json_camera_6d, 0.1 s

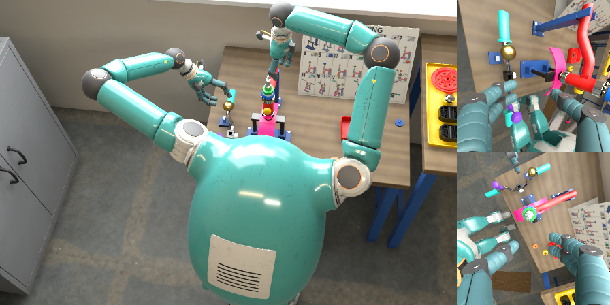R 163 -265 1661, 6 52 85, 48 -77 43, 48, tips 0 -33 146, 12 32 147, -12 32 147. L -29 -197 1872, 64 48 59, 75 -23 -62, 53, tips 0 36 146, 12 -35 147, -12 -34 147. Base. Camera 1704, -7 -52 -85
{"right": {"position": [0.163, -0.265, 1.661], "rotation": [-0.874, -0.386, 0.296, 0.482, -0.765, 0.427], "gripper": 0.048, "thumb": [0.000, -0.033, 0.146], "index": [0.012, 0.032, 0.147], "middle": [-0.012, 0.032, 0.147]}, "left": {"position": [-0.029, -0.197, 1.872], "rotation": [0.166, -0.844, 0.510, 0.747, -0.230, -0.624], "gripper": 0.053, "thumb": [0.000, 0.036, 0.146], "index": [0.012, -0.035, 0.147], "middle": [-0.012, -0.034, 0.147]}, "base": [0.000, 0.000, 0.000]}

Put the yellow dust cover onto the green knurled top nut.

{"right": {"position": [0.211, -0.254, 1.655], "rotation": [-0.969, -0.171, 0.178, 0.239, -0.837, 0.493], "gripper": 0.047, "thumb": [0.000, -0.033, 0.146], "index": [0.012, 0.032, 0.147], "middle": [-0.012, 0.032, 0.147]}, "left": {"position": [-0.019, -0.174, 1.881], "rotation": [0.174, -0.841, 0.512, 0.887, -0.091, -0.452], "gripper": 0.053, "thumb": [0.000, 0.036, 0.146], "index": [0.012, -0.035, 0.147], "middle": [-0.012, -0.035, 0.147]}, "base": [0.000, 0.000, 0.000]}
